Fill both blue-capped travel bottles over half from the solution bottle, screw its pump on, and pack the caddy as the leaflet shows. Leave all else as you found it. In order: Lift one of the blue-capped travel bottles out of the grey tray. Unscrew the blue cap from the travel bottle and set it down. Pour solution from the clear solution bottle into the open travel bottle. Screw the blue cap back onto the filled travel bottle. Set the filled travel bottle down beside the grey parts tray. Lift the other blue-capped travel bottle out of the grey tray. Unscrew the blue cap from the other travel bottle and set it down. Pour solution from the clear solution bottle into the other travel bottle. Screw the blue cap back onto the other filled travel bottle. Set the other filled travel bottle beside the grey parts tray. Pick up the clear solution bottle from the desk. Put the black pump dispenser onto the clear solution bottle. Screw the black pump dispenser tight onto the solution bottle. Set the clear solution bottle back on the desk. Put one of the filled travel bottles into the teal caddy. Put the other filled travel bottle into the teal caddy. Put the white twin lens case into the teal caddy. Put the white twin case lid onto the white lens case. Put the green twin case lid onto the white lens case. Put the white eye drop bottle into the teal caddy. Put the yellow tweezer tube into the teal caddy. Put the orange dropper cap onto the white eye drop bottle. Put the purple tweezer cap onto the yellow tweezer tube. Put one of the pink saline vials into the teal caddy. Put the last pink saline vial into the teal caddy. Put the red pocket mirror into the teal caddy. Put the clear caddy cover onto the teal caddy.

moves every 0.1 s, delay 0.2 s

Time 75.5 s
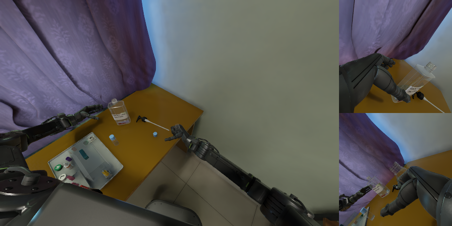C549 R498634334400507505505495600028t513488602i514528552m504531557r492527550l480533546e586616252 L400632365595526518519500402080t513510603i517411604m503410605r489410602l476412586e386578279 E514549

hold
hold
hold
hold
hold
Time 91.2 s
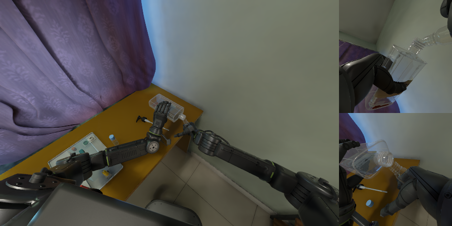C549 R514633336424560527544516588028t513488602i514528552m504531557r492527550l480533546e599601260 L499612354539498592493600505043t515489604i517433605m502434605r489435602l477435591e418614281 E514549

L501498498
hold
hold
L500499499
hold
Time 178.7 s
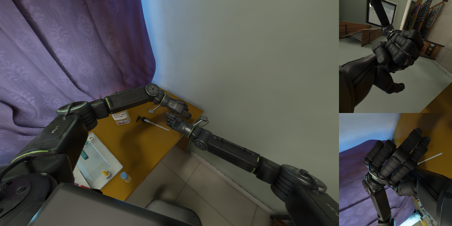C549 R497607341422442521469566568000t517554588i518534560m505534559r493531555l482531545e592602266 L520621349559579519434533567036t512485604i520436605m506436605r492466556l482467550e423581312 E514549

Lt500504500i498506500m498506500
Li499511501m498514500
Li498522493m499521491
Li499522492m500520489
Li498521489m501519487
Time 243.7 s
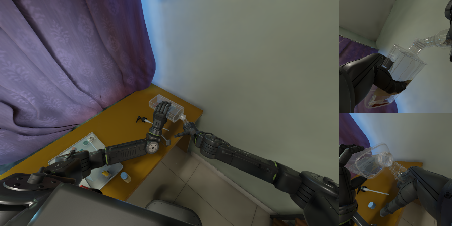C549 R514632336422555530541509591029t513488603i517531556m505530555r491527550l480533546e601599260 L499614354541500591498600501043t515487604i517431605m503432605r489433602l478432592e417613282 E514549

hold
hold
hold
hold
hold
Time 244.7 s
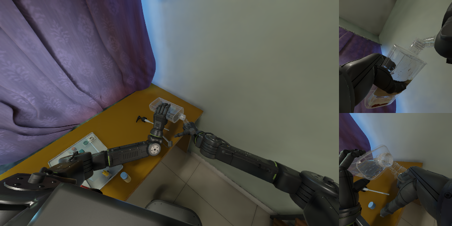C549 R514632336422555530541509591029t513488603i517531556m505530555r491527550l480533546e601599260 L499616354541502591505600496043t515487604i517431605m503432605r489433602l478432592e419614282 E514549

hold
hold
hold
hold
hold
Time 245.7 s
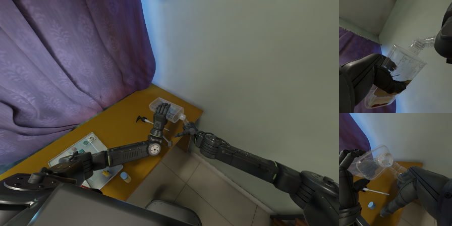C549 R514632336422555530541509591029t513488603i517531556m505530555r491527550l480533546e601599260 L499616354541502591505600496043t515487604i517431605m503432605r489433602l478432592e419614282 E514549

hold
hold
hold
hold
hold
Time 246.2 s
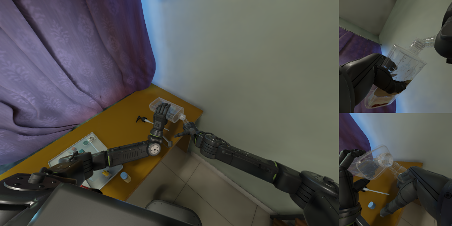C549 R514632336422555530541509591029t513488603i517531556m505530555r491527550l480533546e601599260 L499616354541502591505600496043t515487604i517431605m503432605r489433602l478432592e419614282 E514549

hold
hold
hold
hold
hold
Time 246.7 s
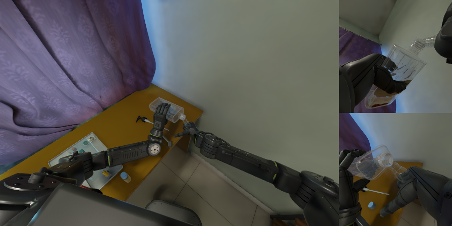C549 R514632336422555530541509591029t513488603i517531556m505530555r491527550l480533546e601599260 L499616354541502591505600496043t515487604i517431605m503432605r489433602l478432592e419614282 E514549

hold
hold
hold
hold
hold
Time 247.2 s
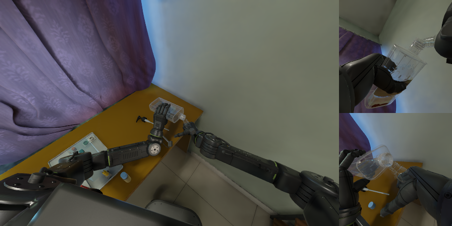C549 R514632336422555530541509591029t513488603i517531556m505530555r491527550l480533546e601599260 L499616354541502591505600496043t515487604i517431605m503432605r489433602l478432592e419614282 E514549

hold
hold
hold
hold
L500498499497500496500
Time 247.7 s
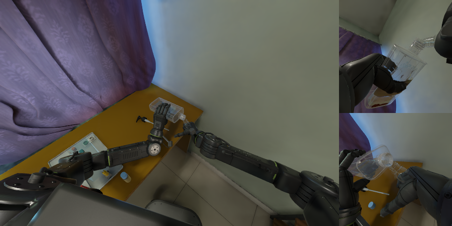C549 R514632336422555530541509591029t513488603i517531556m505530555r491527550l480533546e601599260 L499616354541502591505600496043t515487604i517431605m503432605r489433602l478432592e419614282 E514549

L499499500493501492500
L498502501489501487500
L496505502487500485500
L495507502486499484500
L495507502486499483500
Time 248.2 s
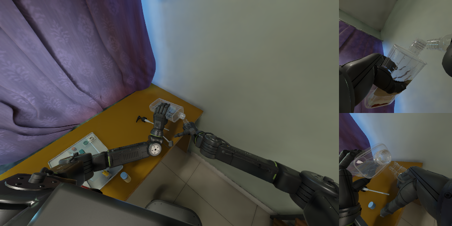C549 R514632336422555530541509591029t513488603i517531556m505530555r491527550l480533546e601599260 L499616354542505591513598489043t515487604i517431605m503432605r489433602l478432592e419615281 E514549

L495507502487500483500
L495508503486500483500
L494508504486500483500e503503497
L493508504486500483500
L491508504486500483500
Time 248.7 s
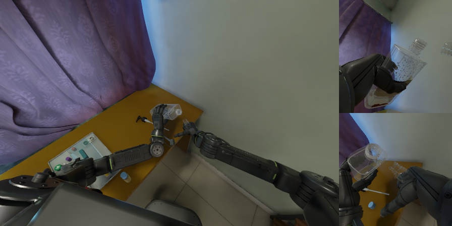C549 R514632336422555530541509591029t513488603i517531556m505530555r491527550l480533546e601599260 L497620356545514588540585467043t515487604i517431605m503432605r489433602l478432592e421618277 E514549

L487508504486501484500
L476506506486504486500
R499500499501500501500 L464505508486508488500
R496500499503501503500 L451503510486511490500
R491501500506501506500 L443502510486514491500e444458499
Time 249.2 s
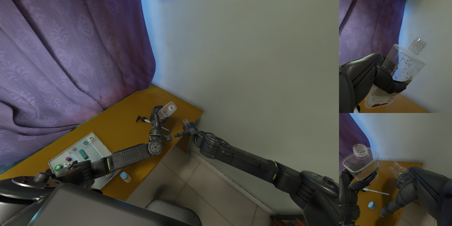C549 R514632336422555530541509591029t513488603i517531556m505530555r491527550l480533546e601599260 L492624358550520584557566450043t515487604i517431605m503432605r489433602l478432592e419617275 E514549

R488502501508502509500 L439501511487515492500e445451499
R486503501510502511500 L438502511487515492500e451448499
R486503501511503512500 L439502512487515492500
R486503502511503512500 L439502512487515492500
R486503502511503512500 L439501512487515492500
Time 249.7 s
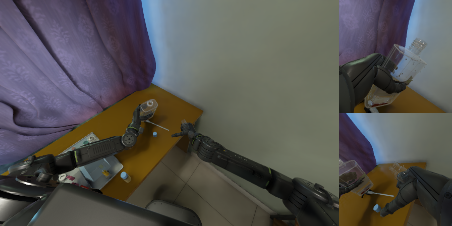C549 R509632337417542536542505590029t513488603i517531556m505530555r491527550l480533546e595609254 L466627363571528564551542425043t514487604i517431605m503432605r489433602l478432592e393595274 E514549

R485503501511503512500 L439502512487515492500
R486503501511503512500e453536465 L439503512487514493500
R486503501511503512500e442536460 L440504512487514493500
R488503501510503510500e437531461 L447510510488512493500
R491504500508503508500e440523466 L457517507489510494500
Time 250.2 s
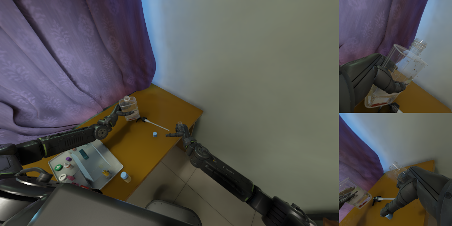C549 R503633338413522544545499589029t513488603i517531556m505530555r491527550l480533546e583620245 L442628368586528542537523410043t514487604i517431605m503432605r489432602l478432592e385582274 E514549

R495504499505502505500e457513477 L474523503492507497500
Re476506488 L488523501
R501500499501501501500 L498516499
R501499499 L501507499
hold
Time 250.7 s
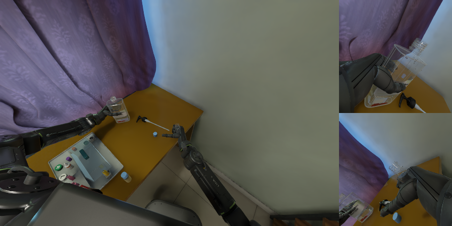C549 R500634339413508548548495588029t513488603i517531556m505530555r491527550l480533546e563629233 L426636370593526526525508403043t514487604i517431605m503432605r489432602l478432592e388581280 E514549

L501499499500500500500
hold
hold
hold
L500499498
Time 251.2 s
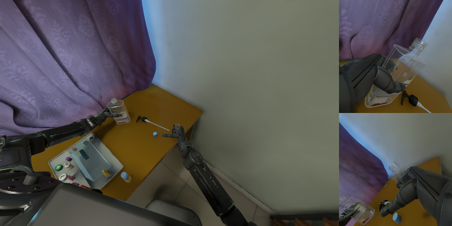C549 R499634339413508548548494588029t513488603i517531556m505530555r491527550l480533546e562630232 L425638371593526526525507403043t514487604i517431605m503432605r489432602l478432592e389583280 E514549

L500501498500500499500
L500504499
L501506499
L502505499
L501503498
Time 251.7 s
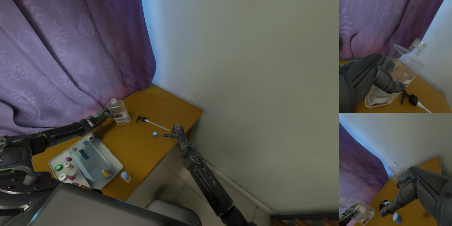C549 R499634339413508548548494587029t513488603i517531556m505530555r491527550l480533546e562630232 L425639371593525526525507403043t514487604i517431605m503432605r489432602l478432592e390584281 E514549

L501498498
hold
hold
hold
hold
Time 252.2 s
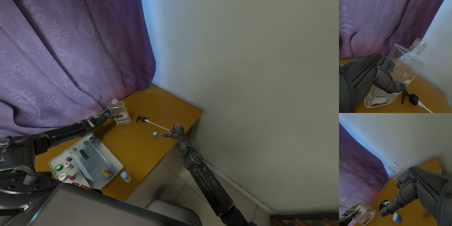C549 R499634339413508548548494587029t513488603i517531556m505530555r491527550l480533546e562630232 L425640371593525526525507403043t515487604i517431605m504432605r489432602l478432592e390584281 E514549

hold
Lt500482497i500508500m500506499r500502500
Lt500496500i500502500m500502500r500501500
Lt500501500i500499500m500499500r500499500l500499500
Lt500501500i500498500m500498500r500498500l500498500
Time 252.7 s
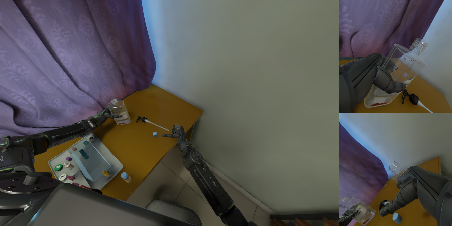C549 R499634339413508548548494587029t513488603i517531556m505530555r491527550l480533546e562630232 L425639370593525526525507403043t514487604i517431606m503432605r489432602l478432592e390584281 E514549

Lt500501500i500498500m500498500r500497500l500497500
Lt500502500i500498500m500498500r500497500l500497500
Lt500508500i500493500m500494500r500494500l500494500
Lt499512499i500487499m500489500r500489500l500492498
Lt499515499i500485498m500485500r500486500l500490496
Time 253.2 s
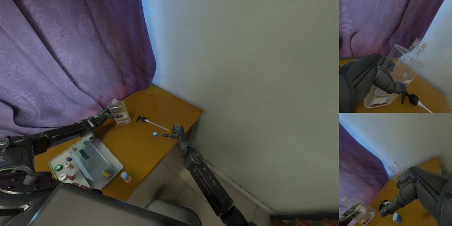C549 R499634339413508548548494587029t513488603i517531556m505530555r491527550l480533546e562630232 L425639370593525526525507403049t514490605i517428606m503429605r489429602l478429592e390584281 E514549

Lt499511500i500491499m500490500l499491496
Lt499506500i500498500m500496500l499495498
Li500502501
hold
Ll500499500
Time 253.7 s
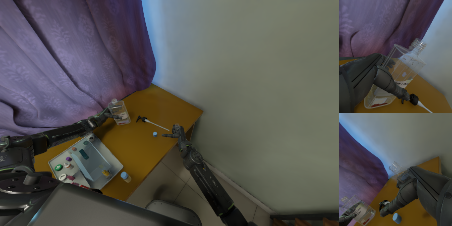C549 R499634339413508548548494587029t513488603i517531556m505530555r491527550l480533546e562630232 L425639370593525526525507403080t513508604i517413604m503414605r489414602l477416588e390584281 E514549

hold
hold
hold
hold
L497498498
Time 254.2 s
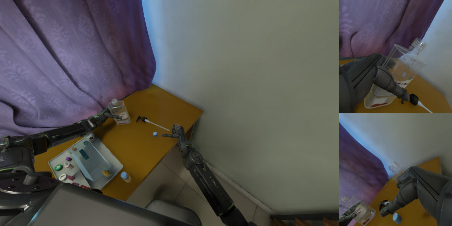C549 R499634339413508548548494587029t513488603i517531556m505530555r491527550l480533546e562630232 L425639370593525526525507403080t513507604i517414605m503414605r489414602l477415587e390584281 E514549

L485495495
L472491491
L461488488
L457487487
L460489488
